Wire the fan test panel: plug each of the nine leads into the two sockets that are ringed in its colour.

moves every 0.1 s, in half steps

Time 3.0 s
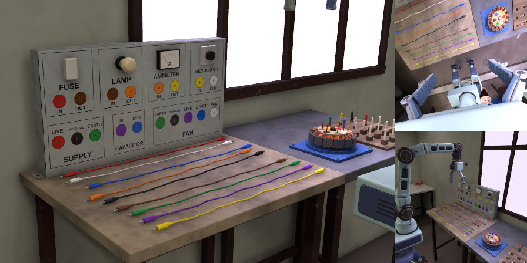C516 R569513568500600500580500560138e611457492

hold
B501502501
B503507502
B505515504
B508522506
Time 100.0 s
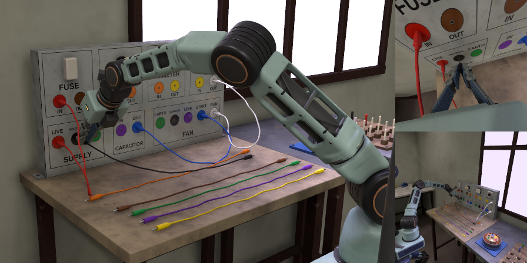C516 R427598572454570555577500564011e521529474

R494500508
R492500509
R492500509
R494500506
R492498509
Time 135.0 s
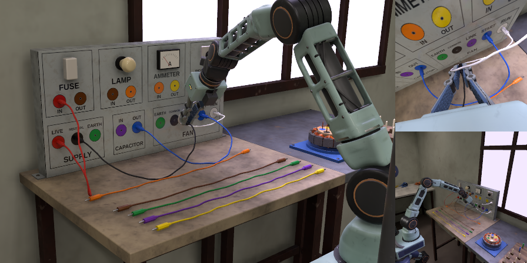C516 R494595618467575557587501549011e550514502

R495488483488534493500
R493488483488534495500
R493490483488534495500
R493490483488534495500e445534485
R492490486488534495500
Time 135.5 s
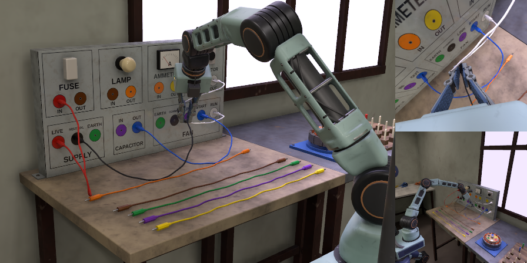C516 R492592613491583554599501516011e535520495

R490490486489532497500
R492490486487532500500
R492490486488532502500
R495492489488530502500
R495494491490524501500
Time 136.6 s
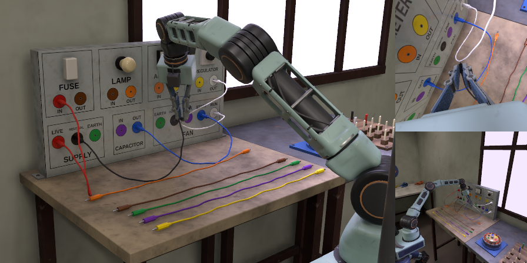C516 R490589609508590543598500481011e526532501

R498496492501498502500
R495494483501494502500
R493488469500490500500
R492486461498488499500
R490484455498486501500
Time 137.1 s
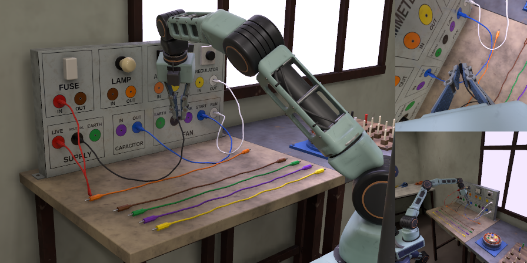C516 R488586602504590543599501489011e528527496

R491486457498486501500
R493490469500490500500
R495494483
R498498494499498498500
hold
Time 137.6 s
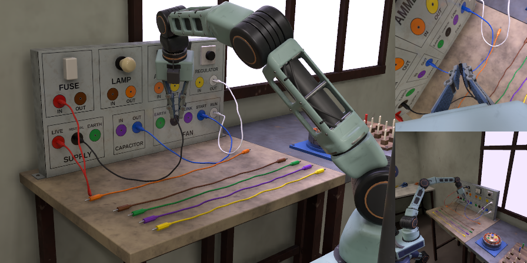C516 R486584596502590544600500495011e530523490

hold
hold
hold
R504502505502496501500
R508502512504490501500
R512504517509482501500
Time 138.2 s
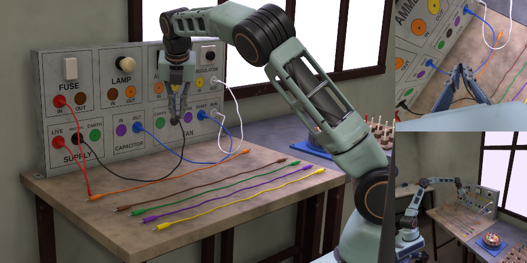C516 R487584597500589545600500499011e531522490

R515506523513474502500
R518506524516468504500
R518506524518468503500
R521506529518468503500
R520508532516466504500
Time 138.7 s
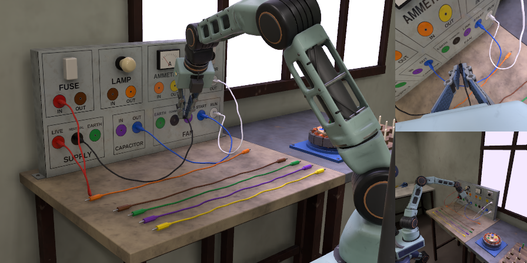C516 R493587605482581556595500530011e542514488

R521510533514466506500
R519512534515466508500
R516512539515468508500
R510516545513468509500
R497526553513468509500
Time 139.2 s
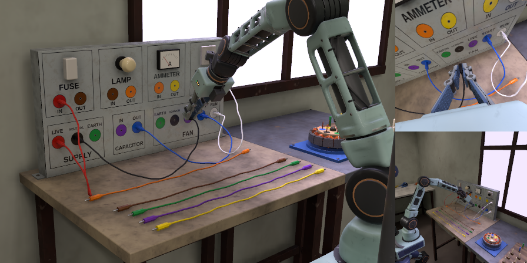C516 R496591616459572557582501558011e557509499

R488532558513470509500
R478530551508482506500
R476524537
R477518520
R488510510
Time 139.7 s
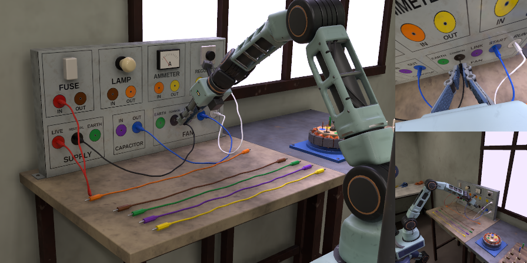C516 R492598626451568555575500566011e560515514

R497502505
hold
hold
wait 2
R498500501500498500500
R497500503e494504502
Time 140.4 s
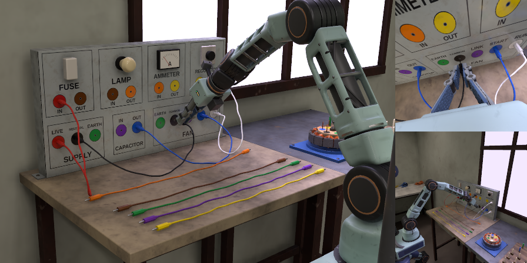C516 R491598627451568555574500567011e560516515

R495502506500498500500e490506503
R494500506
R492500509
R492500509
R492502509
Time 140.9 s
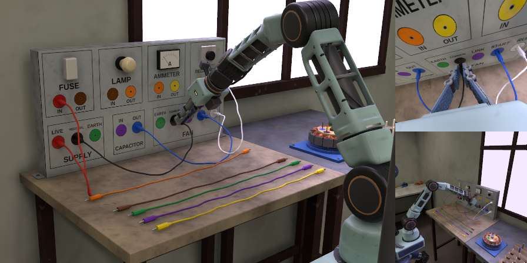C516 R490598629451568554574500567011e558517516

R492500509
R490500509
R489500512
R489500512
R488500514
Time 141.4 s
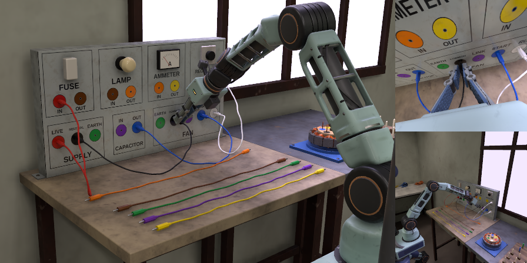C516 R489598630451568554574500567011e556519517

R484500515
R482500518
R479500521
R476500524
R477500522
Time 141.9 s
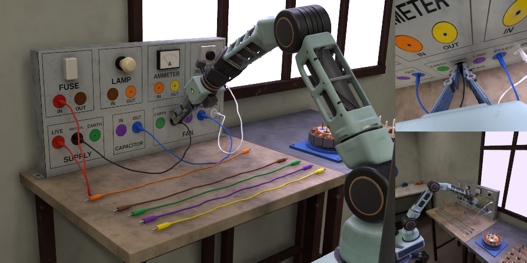C516 R487598631451569553574500567011e554521518

R484500515
hold
hold
R492500507
R499500498
R501500496
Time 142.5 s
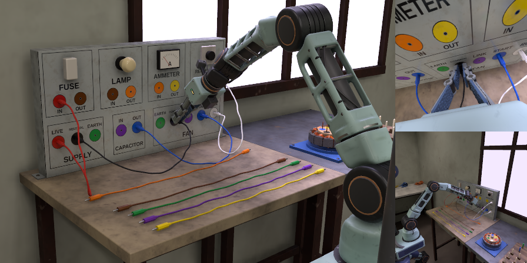C516 R487598631451568554574500567011e555520517

hold
hold
R499500498498500501510
R499500498498500501505
hold
R502500499
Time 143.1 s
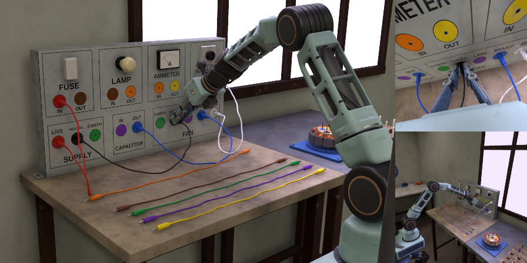C516 R487598631450568554574501567016e556520517

hold
R503496497
R506490494
R514480485
R522472477
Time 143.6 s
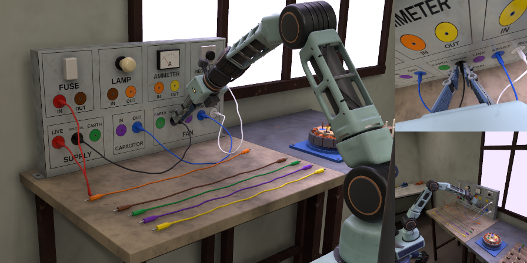C516 R489597630450568554574501567016e557518515

R525466465500510500500
R526466456499522498500
R521470452499530498500
R518476455498534499500
R513484454498536499500
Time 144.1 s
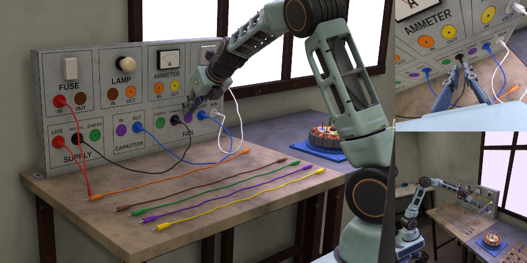C516 R495588618462568563586501551016e555510498

R511488453498538499500
R509492453498538499500
R507498454497538497500
R504502453499538498500
R500504452499536498500
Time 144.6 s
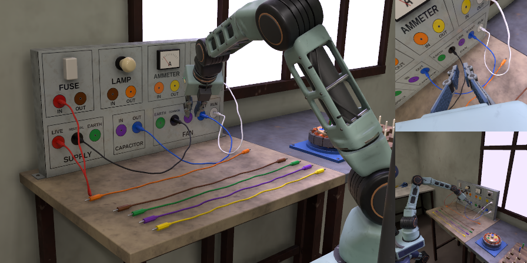C516 R497586606483570570597501523016e539514477

R500508452499536498500
R498512453499538498500e426562435
R496516453499538498500e428568442
R496520453499536498500
R497526457499536498500
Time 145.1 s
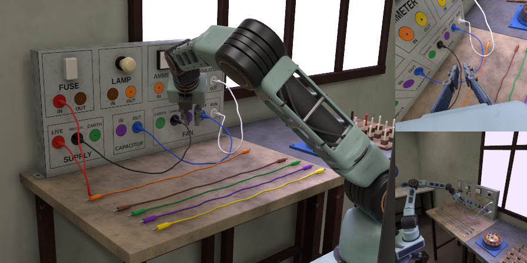C516 R497589592510570571599500486016e522529461

R496532459499536498500
R495538464498536499500
R496542468498536501500
R496544474498536501500
R496546480498534501500
